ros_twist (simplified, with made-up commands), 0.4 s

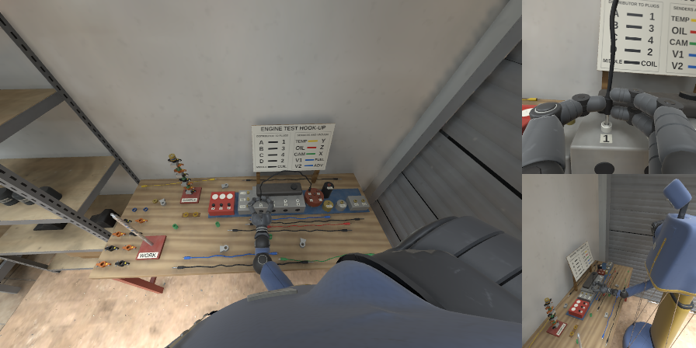R 663 -214 130, 95 -30 6, -31 -95 1, 5, tips 0 -16 158, 15 10 159, -15 13 160. Base. Camera 126 -30 987, 62 -21 -75, -33 -94 0

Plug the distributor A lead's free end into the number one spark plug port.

twist: {linear: {x: 0.001, y: 0.000, z: -0.024}, angular: {x: 0.00, y: 0.00, z: 0.00}}
gripper: {position: 0.000}
thumb: {thumb_x: 0.000, thumb_y: 0.000, thumb_z: 0.000}
index: {index_x: 0.000, index_y: -0.002, index_z: 0.001}
middle: {middle_x: 0.000, middle_y: -0.002, middle_z: -0.001}
cmd_vel: {linear: {x: 0.000, y: 0.000}, angular: {z: 0.000}}
